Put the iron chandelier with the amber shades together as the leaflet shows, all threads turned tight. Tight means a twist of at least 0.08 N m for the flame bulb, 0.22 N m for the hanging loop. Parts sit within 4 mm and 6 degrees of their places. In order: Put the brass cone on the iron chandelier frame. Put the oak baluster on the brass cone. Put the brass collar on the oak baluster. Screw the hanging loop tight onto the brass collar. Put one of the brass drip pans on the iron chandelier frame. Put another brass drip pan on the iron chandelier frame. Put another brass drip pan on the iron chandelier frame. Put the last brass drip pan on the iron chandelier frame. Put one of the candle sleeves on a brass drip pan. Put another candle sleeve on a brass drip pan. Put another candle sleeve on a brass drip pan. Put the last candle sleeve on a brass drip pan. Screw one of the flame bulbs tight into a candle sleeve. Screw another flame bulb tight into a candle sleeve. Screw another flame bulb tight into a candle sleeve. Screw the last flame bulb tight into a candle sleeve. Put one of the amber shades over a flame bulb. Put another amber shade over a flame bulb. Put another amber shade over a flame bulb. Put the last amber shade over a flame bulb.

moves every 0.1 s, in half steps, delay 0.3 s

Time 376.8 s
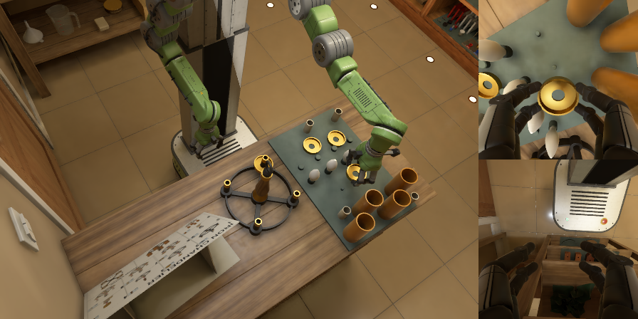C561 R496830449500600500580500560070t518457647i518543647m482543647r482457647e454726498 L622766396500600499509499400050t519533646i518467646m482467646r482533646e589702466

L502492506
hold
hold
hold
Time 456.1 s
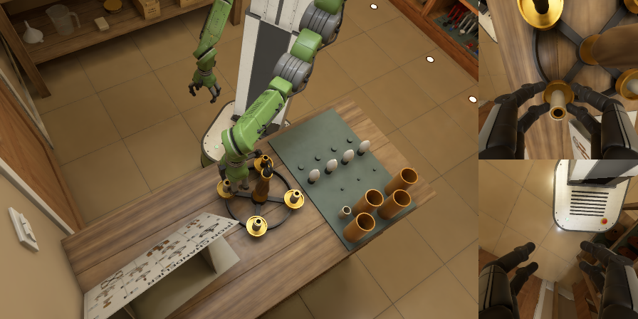C561 R491830517500600500592500461070t518457647i518543647m482543647r482457647e512726578 L519772385501600499546499411038t518527647i518473647m482480645r482520645e560713450

Lm500494501r500507501
Lm500495501r500505501
hold
hold
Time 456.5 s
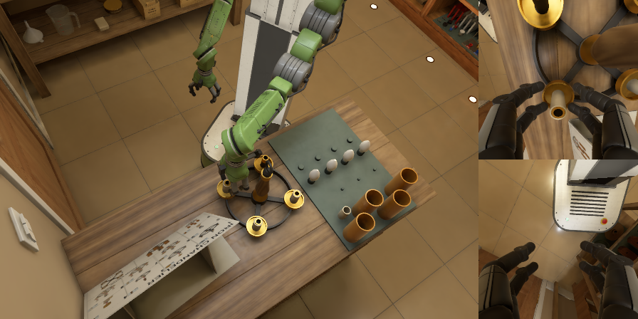C561 R491830517500600500592500461070t518457647i518543647m482543647r482457647e512726578 L519772385501600499546499411043t518530647i518471647m482476646r482524646e560713450

L500476500
L500450498
L502424492
L503410480500502500500t500497500i500503500m500503500r500497500
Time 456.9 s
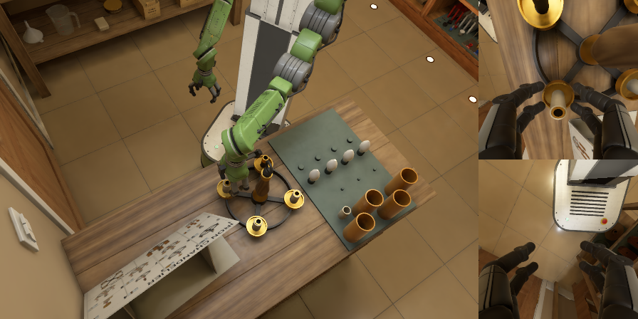C561 R491830517500600500592500461070t518457647i518543647m482543647r482457647e512726578 L519772385501600500546499411043t518530647i518470647m482471647r482529647e560713450

L503406460500510500500t500496499i500505499m500505499r500495499
L506414440502516500500t500490497i500514496m500514496r500486496
L516430424502522500500t500498499i500503499m500503499r500497499
L530448415500526500500t500501501i500498501m500498501r500503501
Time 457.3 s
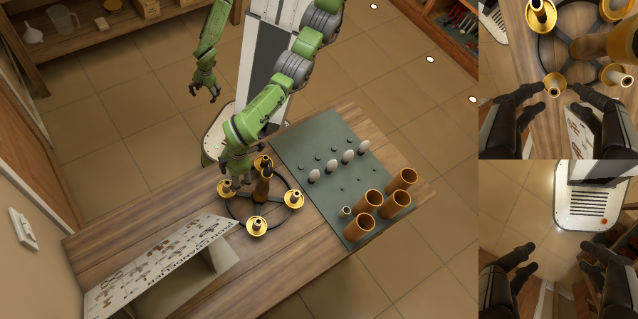C561 R491830517500600500592500461070t518457647i518543647m482543647r482457647e512726578 L519755381500600499544499410041t518528647i518471647m482472647r482528647e559708448

L550464417500528500500m500494502
L568472426498528500500
L587482444498530500500
L599490461498530500500
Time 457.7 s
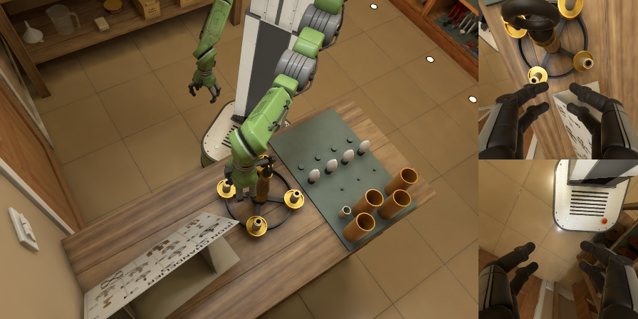C561 R491830517500600500592500461070t518457647i518543647m482543647r482457647e512726578 L523742364500600500528500404033t518525646i518476646m482477646r482524646e557694434

L606498479498530500500
L608504495500530500500
L606506505500530500500
L604510513500530498500
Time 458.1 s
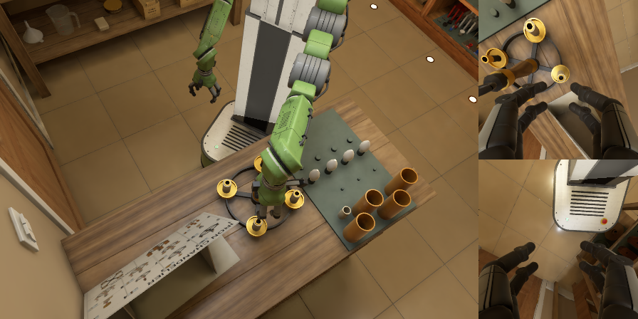C561 R491830517500600500592500461070t518457647i518543647m482543647r482457647e513726578 L539738354500600500509500400035t518526647i518474647m482475646r482526646e564687426

L603512519500530498500
L603514523500530500500
Re500500502 L603518527500528500500e547510529
L603522529500528498500
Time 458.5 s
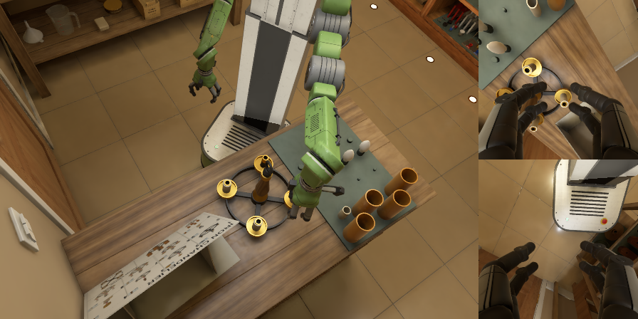C561 R491830517499600500592500461070t518457647i518543647m482543647r482457647e513726578 L565741354500600500484500401035t518526647i518474647m482474646r482526646e576690429

L599526531502528498500
L595532532502528500500
L587546532500526500500
L577554528500524498500
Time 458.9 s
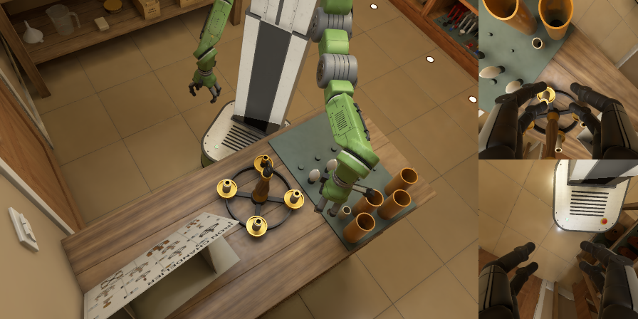C561 R491830517499600500592500461070t518457647i518543647m482543647r482457647e513726578 L588745360500600499463499407035t518526647i518474647m482474646r482526646e586694436

L553552521500514498500
L528546511
L510526506
L502506502
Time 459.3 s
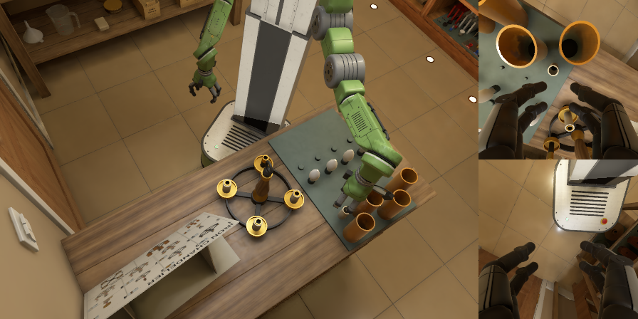C561 R491830517499600500592500461070t518457647i518543647m482543647r482457647e513726578 L604754365499600500447500415036t518526647i518474647m482474646r482526646e594699442

hold
hold
hold
hold
